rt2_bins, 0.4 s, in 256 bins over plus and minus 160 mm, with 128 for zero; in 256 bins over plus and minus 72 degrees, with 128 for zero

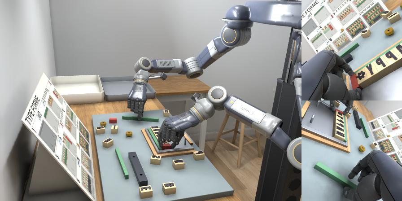R 505 -205 40, 5 12 -99, 38 91 14, 9, tips 15 29 124, 15 64 126, 7 43 74, -10 40 66, -21 39 60. L 474 73 50, 29 -1 -96, -96 1 -29, 16, tips 15 -26 124, 15 -68 125, 7 -45 63, -10 -42 56, -22 -42 51. Base. Camera 756 858 518, -25 -90 -35, -97 26 3

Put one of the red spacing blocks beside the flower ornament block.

0 128 128 128 128 128 128 255 128 135 128 129 120 128 128 128 128 128 128 128 128 128 128 128 128 130 128 128 128 207 127 140 130 126 116 130 128 128 128 128 128 128 128 128 128 128 128 128
